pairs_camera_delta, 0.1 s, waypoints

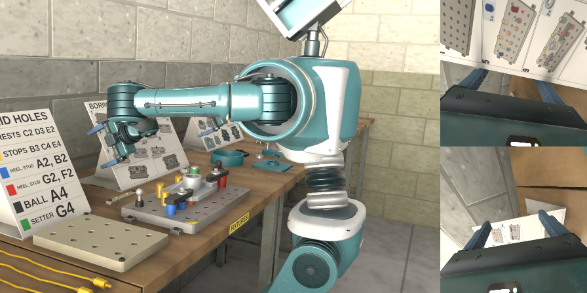R -98 -96 1753, -84 37 40, 39 92 -4, 100. L -376 8 1380, -80 35 49, 38 92 -3, 100. Base. Camera 431, 6 -98 -20

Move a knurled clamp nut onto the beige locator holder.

R: position x=+0 y=+0 z=+0 rotation rx=+0.1 ry=-0.4 rz=-0.1 | L: position x=+9 y=-4 z=-7 rotation rx=-0.5 ry=-1.4 rz=-0.2 | base forward=+1 left=+0 turn_left=+0.0
